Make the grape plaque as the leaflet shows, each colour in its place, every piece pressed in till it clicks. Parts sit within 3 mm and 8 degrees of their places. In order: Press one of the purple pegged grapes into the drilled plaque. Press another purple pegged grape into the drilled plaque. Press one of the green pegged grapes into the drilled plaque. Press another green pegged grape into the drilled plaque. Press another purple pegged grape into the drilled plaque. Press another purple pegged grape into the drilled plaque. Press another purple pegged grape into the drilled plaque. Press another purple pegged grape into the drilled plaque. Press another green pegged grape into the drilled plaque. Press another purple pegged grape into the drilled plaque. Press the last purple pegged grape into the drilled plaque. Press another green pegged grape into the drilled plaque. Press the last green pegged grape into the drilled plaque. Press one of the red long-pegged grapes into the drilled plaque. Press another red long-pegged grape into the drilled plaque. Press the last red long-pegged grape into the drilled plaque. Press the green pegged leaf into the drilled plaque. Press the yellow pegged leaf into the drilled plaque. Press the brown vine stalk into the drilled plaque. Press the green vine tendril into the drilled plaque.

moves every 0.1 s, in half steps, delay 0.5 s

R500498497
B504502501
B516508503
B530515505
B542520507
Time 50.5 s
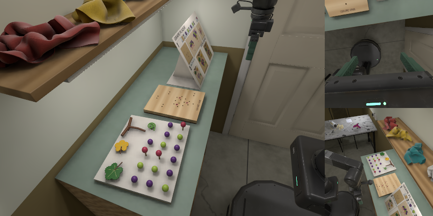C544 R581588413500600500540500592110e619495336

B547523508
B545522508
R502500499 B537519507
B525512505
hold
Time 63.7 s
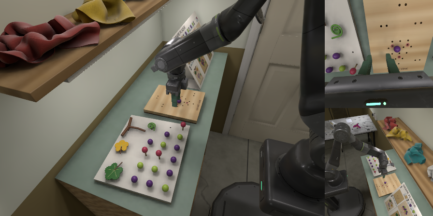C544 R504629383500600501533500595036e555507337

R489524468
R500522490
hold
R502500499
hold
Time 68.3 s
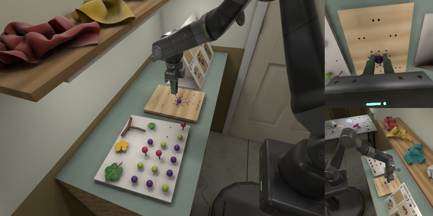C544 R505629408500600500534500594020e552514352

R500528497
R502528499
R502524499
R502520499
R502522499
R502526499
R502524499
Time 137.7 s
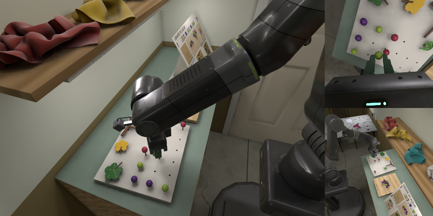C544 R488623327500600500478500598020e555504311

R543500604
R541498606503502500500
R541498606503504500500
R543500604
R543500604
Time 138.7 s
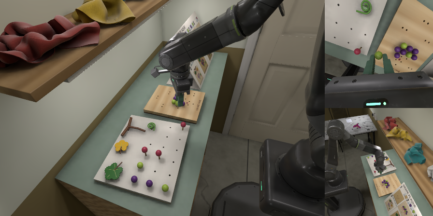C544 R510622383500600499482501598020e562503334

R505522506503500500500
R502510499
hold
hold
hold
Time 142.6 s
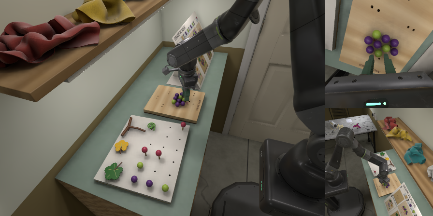C544 R518635404500600500483500599025e557511351

hold
hold
hold
hold
hold
R500500497
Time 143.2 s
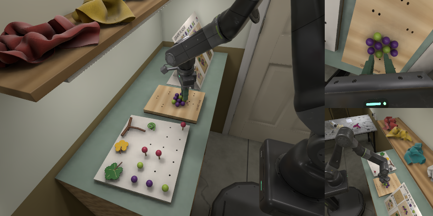C544 R516635403500600500483500599025e556511351

R500506497
R502512499
R502516499
R502518499
R502524499
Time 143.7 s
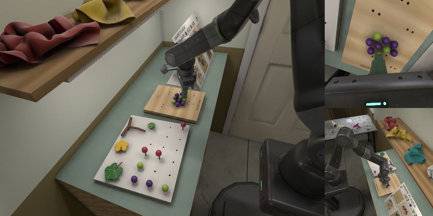C544 R516635403500600500483500599000e556511351

R502524499
hold
hold
R503514497
R502498496499500498536
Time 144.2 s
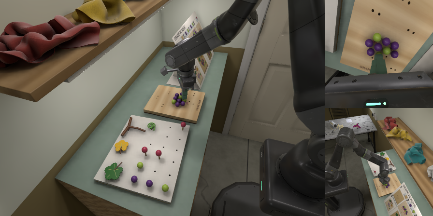C544 R516636403500600500483500599000e555512352

R499472486
R492448471
R480456439
R471482413
R466496399500498500500
R466498399
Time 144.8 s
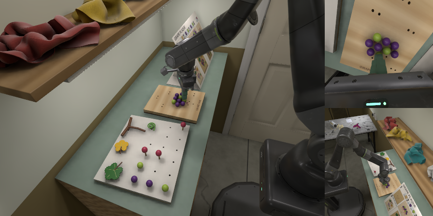C544 R516636403500600500483500599000e556512351

R466498399500498500500
R466498399
R466498399498498501500
R467498401
R467500401498498501500
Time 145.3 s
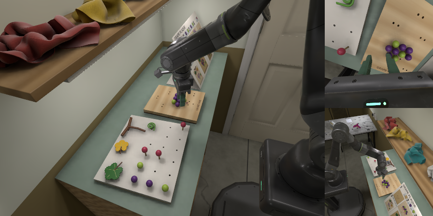C544 R510629386500600500483500599036e558506340

R466500399
R466498399498498501500
R466498399
R467498401500498500500
R465500402500498500500
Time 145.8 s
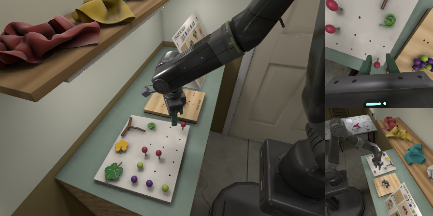C544 R500629360500600500481500598036e556504327

R465500402
R466500404498498501500
R471506413
R475512428498498501500
R486520457
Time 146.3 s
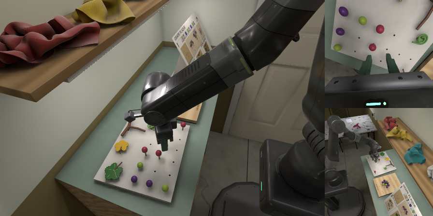C544 R491629333500600500480500598036e554505314

R496520483
R500514497
hold
hold
hold
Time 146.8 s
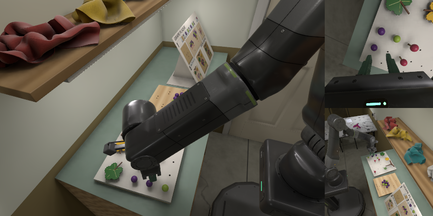C544 R482630309500600501478499598036e549508304

hold
hold
R504498505
hold
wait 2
R503506500
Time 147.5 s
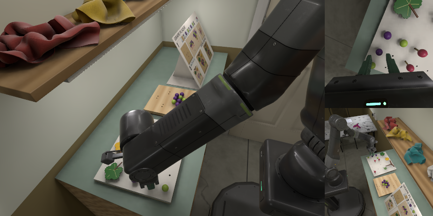C544 R481633307500600500478500598036e547509302

R503512500
R503520500
R501524502
R501522502
R503516500
R503508500
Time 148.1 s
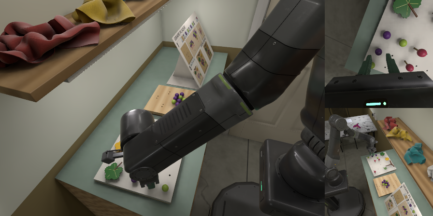C544 R482634307500600500478500598036e547509302

hold
hold
R503498500500500500464
hold
hold
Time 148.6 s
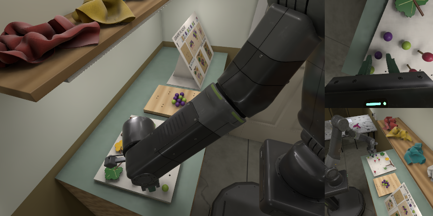C544 R482640307500600500478500598036e543512302

hold
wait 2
R503496500
R503486500
R501470502
R501444502
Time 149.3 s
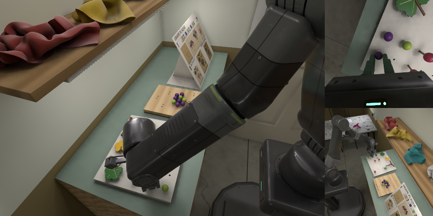C544 R482640307500600500478500598020e543512302

R505426506
R515428534
R527444566
R534470588
R539490597500502500500
R540498601
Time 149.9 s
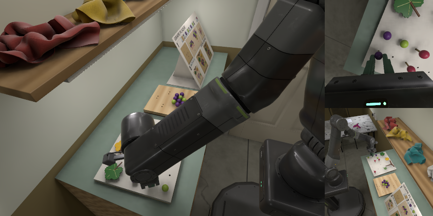C544 R481632307500600500478500598020e550507303

R540498604502502499500
R541500603502502499500
R540500601
R540498601
R540498601502502499500
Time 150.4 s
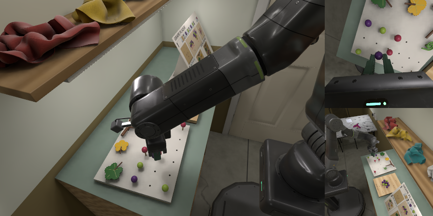C544 R489622327500600499479501598020e558502313

R540500601
R540500601503502500500
R540500601501502502500
R540498601500502500500
R540500601502502499500
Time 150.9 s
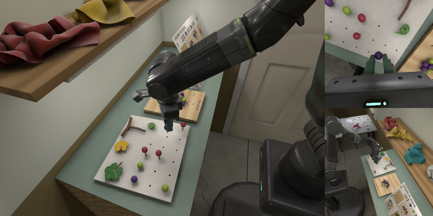C544 R498622352500600499480501598020e561502322

R540498601
R539498600502502499500
R538500598
R532512582501502502500
R527522563
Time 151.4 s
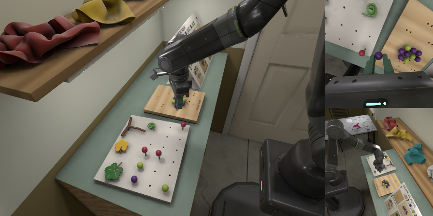C544 R510622382500600499482501598020e562503337

R516528536
R506526513
R502516499502500499500
hold
hold
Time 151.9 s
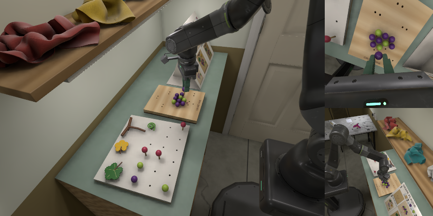C544 R518623405500600499483501599020e562507347

hold
hold
hold
R499498496
hold
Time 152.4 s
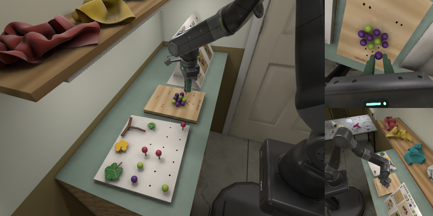C544 R520629410500600500483500599020e560510352

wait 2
R502506499
R502514499
R502522499
R500526497
R500524497
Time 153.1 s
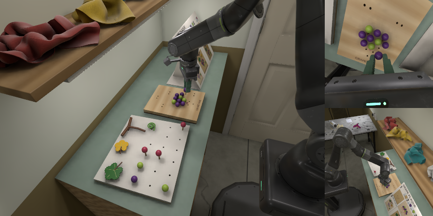C544 R520629409500600500483500599020e560510352

R502518499
R503512497
R503510497
hold
hold
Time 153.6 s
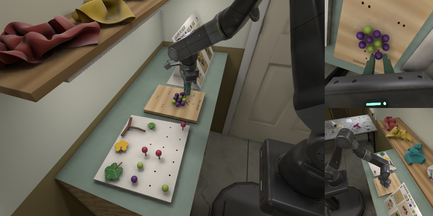C544 R520634409500600500483500599020e558511354

hold
R500500497500500500510
R500500497500500500505
hold
hold
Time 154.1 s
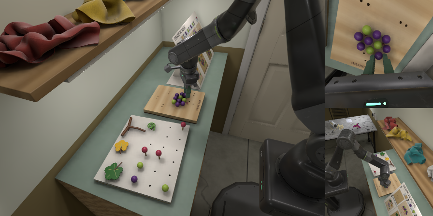C544 R520637409500600500483500599020e557513355

hold
hold
R502494499
R502486499
R499484498
R492488496
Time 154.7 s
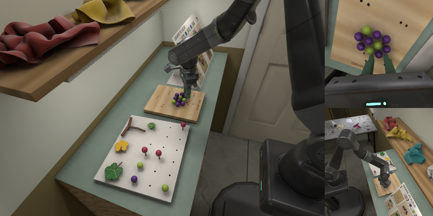C544 R520637409500600500483500599025e556513355

R491494495
R495496497
hold
hold
R502498499500500500476
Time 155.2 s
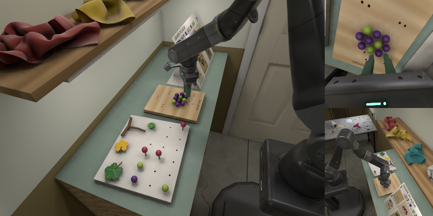C544 R519635409500600500483500599025e557512354

hold
hold
hold
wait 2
R502502499
R502508499
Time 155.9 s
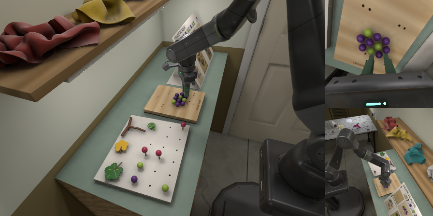C544 R518634409500600500483500599025e557512354

R503512497
R502516496
R500516497
R500522497
R502524499
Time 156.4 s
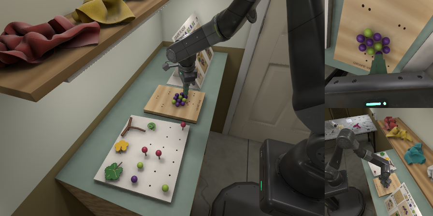C544 R518635409500600500483500599000e556513354

hold
hold
R500512497
R501496494500500500536
R492470481500502500500
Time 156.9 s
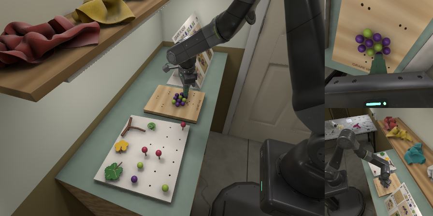C544 R518636409500600500483500599000e556513355

R483446463500506500500
R469456433500510500500
R457482409500512500500
R451498398500512500500
R451500398500512500500
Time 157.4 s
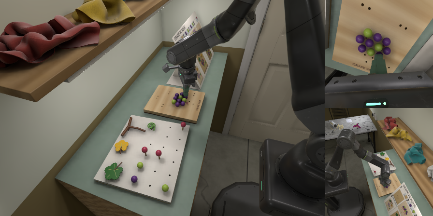C544 R518636409500600500484500599000e556513354

R450498399498514501500
R451498398498514501500
R451498398498514501500
R451498398498514501500
R451498401500514500500
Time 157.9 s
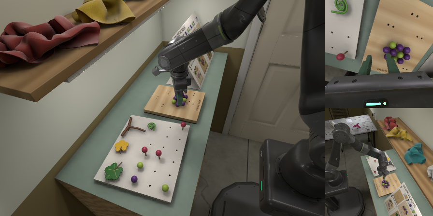C544 R506629385501600501494500600036e556507339

R451498401500512500500
R450500399498512501500
R450500399498514501500
R453500399498514501500
R451498401498514501500
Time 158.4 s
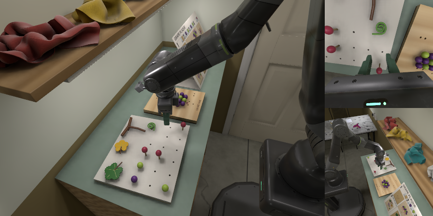C544 R493629359500600500508500600036e552506326

R451498401498512501500
R452500402498512501500
R457506411498512501500
R466514425500512500500
R478520453
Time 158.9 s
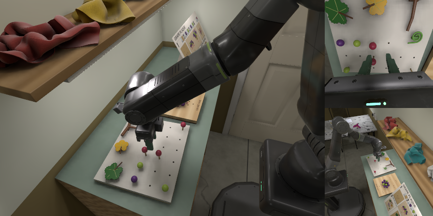C544 R479629332500600500520500598036e546509314

R492522481
R500514497
R503506500498500501500
hold
hold
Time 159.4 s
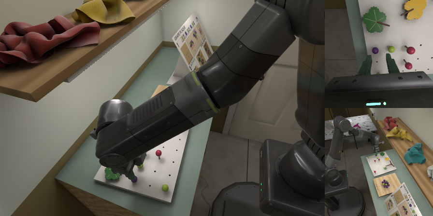C544 R469631311500600501529499596036e541513305

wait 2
R503498503
R504498505
hold
R504498502
hold
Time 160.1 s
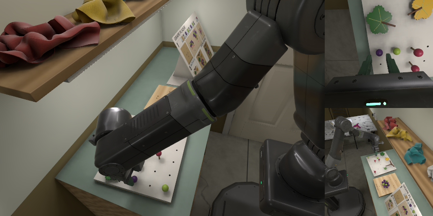C544 R468634310500600500530500596036e539515303

hold
R503504500
R503512500
R503520500
R503524500
R503522500
R503516500
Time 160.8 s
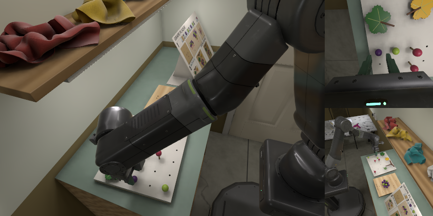C544 R469634311500600500530500596036e539515304

R501508502
hold
hold
R503498500500500500464
hold
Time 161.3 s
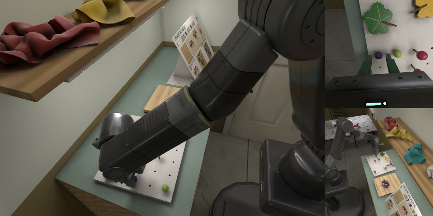C544 R469639310500600500530500596036e536517303

hold
hold
hold
hold
R503496500
R503484500
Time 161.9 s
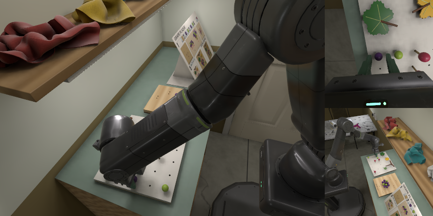C544 R469640310500600500530500596033e535517303

R501468502
R503442503
R506424508
R523428535
R541448564
R553472586500502500500
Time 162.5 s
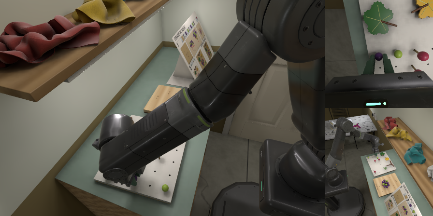C544 R469638310500600500530500596020e536517303

R557490593
R559498596500502500500
R560500598
R560498598502502499500
R561500595502502499500
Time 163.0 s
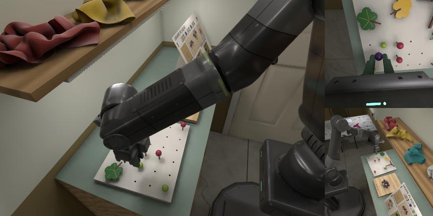C544 R474623320500600500530500595020e546509308

R561498595
R559498596500502500500
R559498596
R559498596503502500500
R559500596503502500500
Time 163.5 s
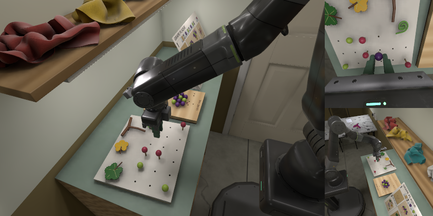C544 R489623346500600499532500595020e555504319

R558500595502502499500
R558500595502502499500
R558500592502502499500
R551510580
R540520563502502499500
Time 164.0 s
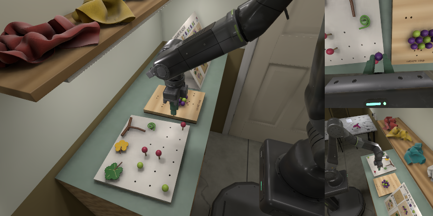C544 R505622371499600499533501594020e561503329

R523528538
R510526515
R504516502
hold
hold
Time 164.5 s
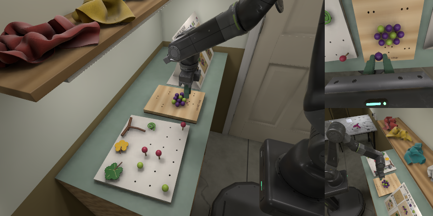C544 R520625396500600499535500594020e564505343

R500498497
hold
hold
R500500497
R499500496
